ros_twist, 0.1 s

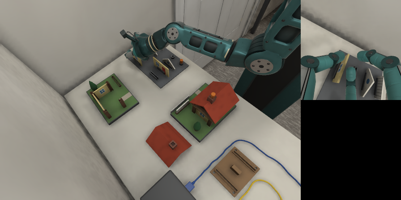R 305 -424 913, 10 -78 -62, -99 -12 -1, 27, tips 0 -21 152, 19 11 153, -19 11 152. Base. Camera 493 116 1464, -17 -46 -87, -83 55 -13

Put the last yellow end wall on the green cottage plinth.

twist: {linear: {x: -0.003, y: -0.005, z: -0.007}, angular: {x: 0.00, y: 0.00, z: 0.00}}
gripper: {position: 0.027}
thumb: {thumb_x: 0.000, thumb_y: 0.000, thumb_z: 0.000}
index: {index_x: 0.000, index_y: 0.000, index_z: 0.000}
middle: {middle_x: 0.000, middle_y: 0.000, middle_z: 0.000}
cmd_vel: {linear: {x: 0.000, y: 0.000}, angular: {z: 0.00}}
